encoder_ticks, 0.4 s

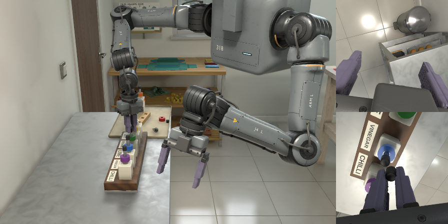R joints 91 57 -118 121 -66 -14 64, 362 -282 1064, 0 0 -100, -100 5 0, 16. L joints 13 17 -24 118 41 -110 19, 490 220 1142, 33 1 -94, 50 -85 17, 94. Torso joints 639. Camera 967 874 1640, -52 -77 -36, -82 57 -1
3079,2694,704,3423,1301,1892,2772,16,2196,2246,1777,3391,2509,800,2266,94,639

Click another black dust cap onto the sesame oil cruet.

3079,2859,699,3474,1292,1868,2822,0,2196,2246,1777,3391,2509,801,2266,94,639
